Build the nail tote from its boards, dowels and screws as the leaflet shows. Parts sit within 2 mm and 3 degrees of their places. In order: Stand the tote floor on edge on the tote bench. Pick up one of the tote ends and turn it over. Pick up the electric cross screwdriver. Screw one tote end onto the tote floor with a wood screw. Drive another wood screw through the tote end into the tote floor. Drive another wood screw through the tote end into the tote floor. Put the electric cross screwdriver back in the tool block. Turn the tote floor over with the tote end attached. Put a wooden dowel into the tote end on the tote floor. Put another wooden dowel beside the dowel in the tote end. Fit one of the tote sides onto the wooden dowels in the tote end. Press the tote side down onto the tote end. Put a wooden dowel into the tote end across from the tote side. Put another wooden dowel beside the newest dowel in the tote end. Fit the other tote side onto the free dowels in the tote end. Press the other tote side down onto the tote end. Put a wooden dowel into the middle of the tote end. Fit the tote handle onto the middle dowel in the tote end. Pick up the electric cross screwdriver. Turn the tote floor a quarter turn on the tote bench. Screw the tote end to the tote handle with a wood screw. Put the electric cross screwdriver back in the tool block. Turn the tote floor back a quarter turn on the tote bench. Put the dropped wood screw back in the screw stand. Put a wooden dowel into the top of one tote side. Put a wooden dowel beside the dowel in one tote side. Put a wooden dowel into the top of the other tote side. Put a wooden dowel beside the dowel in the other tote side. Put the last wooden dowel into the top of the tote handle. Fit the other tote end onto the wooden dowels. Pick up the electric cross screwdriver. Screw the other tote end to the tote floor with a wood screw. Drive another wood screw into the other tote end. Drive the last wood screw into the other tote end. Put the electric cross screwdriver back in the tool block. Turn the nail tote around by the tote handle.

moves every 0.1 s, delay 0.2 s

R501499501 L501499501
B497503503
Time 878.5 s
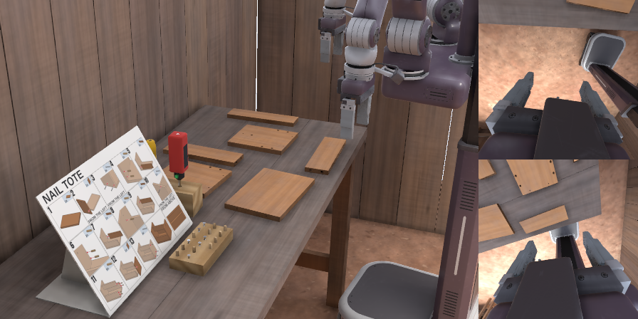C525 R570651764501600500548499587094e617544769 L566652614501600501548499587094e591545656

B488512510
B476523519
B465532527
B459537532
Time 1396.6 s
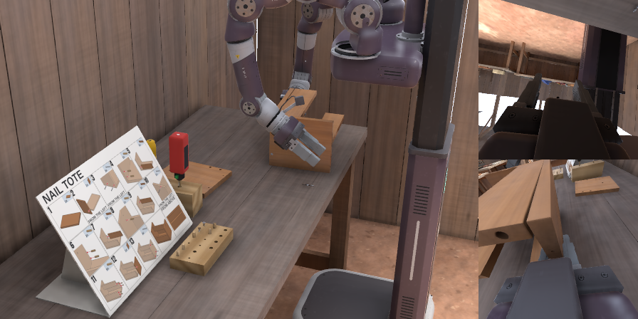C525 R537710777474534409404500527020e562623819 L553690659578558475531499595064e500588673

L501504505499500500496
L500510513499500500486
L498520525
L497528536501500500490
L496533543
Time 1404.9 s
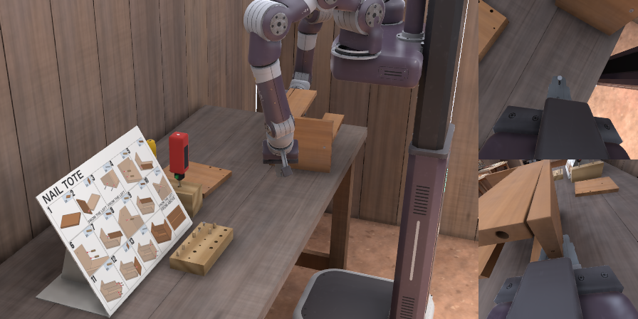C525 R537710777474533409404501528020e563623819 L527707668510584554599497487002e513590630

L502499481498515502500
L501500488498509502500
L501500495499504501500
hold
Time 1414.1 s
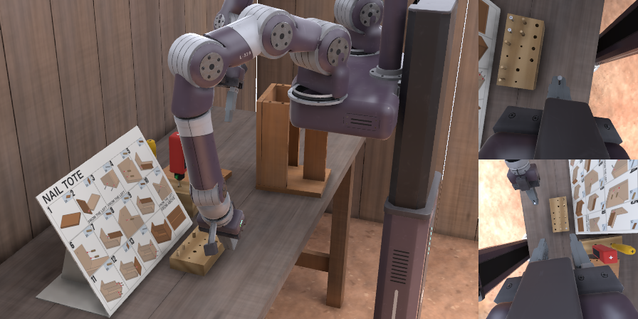C525 R484650622488591460405500530046e523537659 L492707575519585549593500463002e477588546

L452506506501499501500
L456508504
L470510503
L485511501
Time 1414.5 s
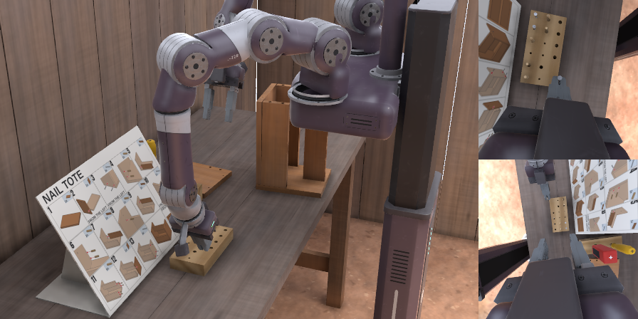C525 R484650622488591460405500530046e523537659 L474710577520585549593499464002e471592554

L495509501
L499506501
hold
hold
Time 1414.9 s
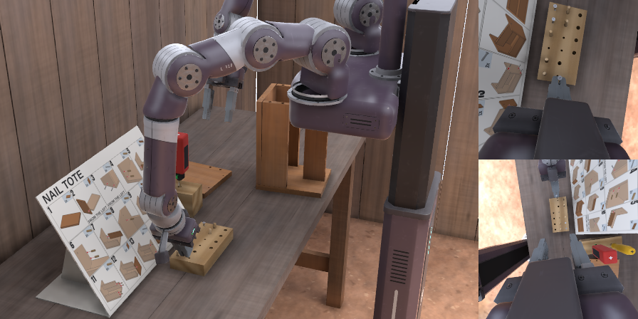C525 R484650622488591460405500530046e523536659 L468714577519585550593500464002e470597555

hold
L502499500
hold
hold
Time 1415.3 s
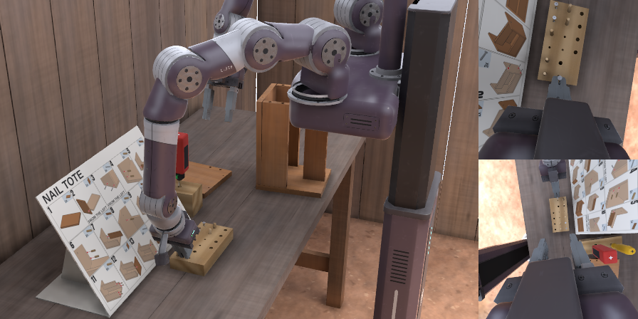C525 R484650622488591460405500530046e523537659 L468715577519585549593500464002e470597555

hold
L502499501
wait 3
L501500502
L501501502
L501501503
L501501503
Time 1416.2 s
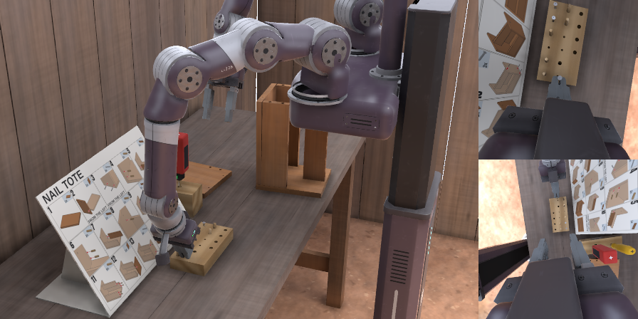C525 R484650622488591460405500530046e523537659 L468715578519585549593500464002e470598555

L501501502
hold
hold
hold
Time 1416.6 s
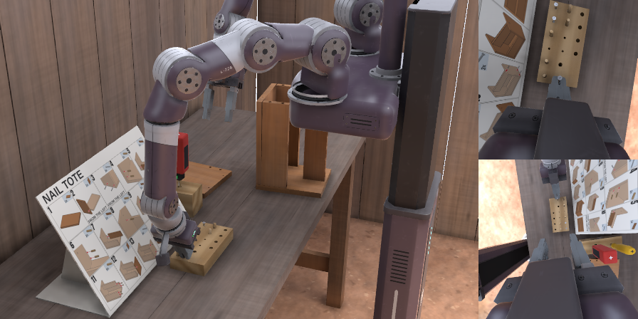C525 R484650622488591460405500530046e523537659 L468716578519585549593500464002e469598556

hold
L502500500
L501501500
L501502501
L501501501
L502501501
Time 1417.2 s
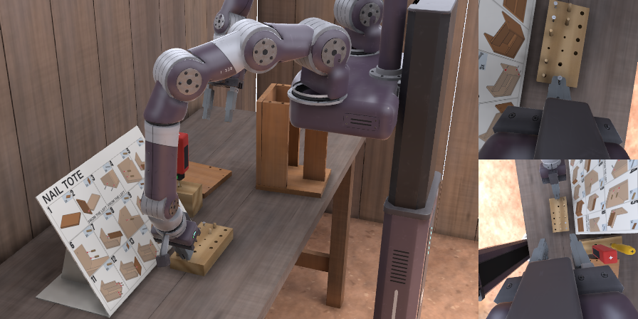C525 R484650622488591460405500530046e523537659 L468716578519585549593500464002e469599556

L501501500
L501501500
L501501500
L501502501
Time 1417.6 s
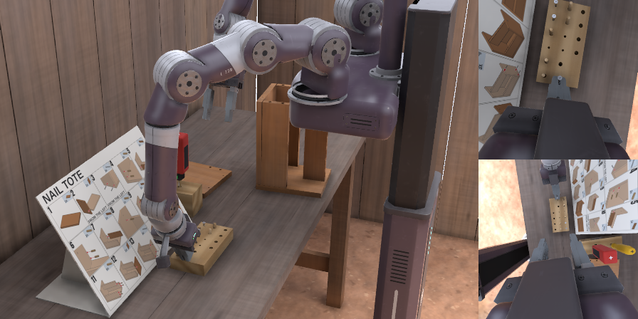C525 R484650622488591460405500530046e523537659 L468717578519585549593500464002e469600556

L501502500
L501501500
L501500500
hold
